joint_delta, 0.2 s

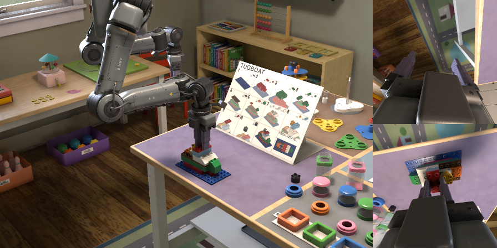R joints -26 18 -19 124 64 -97 109, 241 -269 108, 0 0 -100, -53 85 0, 26. L joints -33 -2 9 131 19 -99 -27, 233 315 139, 0 0 -100, 0 -100 0, 94. Torso joints 624. Base. Camera -49 -1820 952, 14 89 -44, 99 -17 -3

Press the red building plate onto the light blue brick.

R500498501499500502498509 B500500500
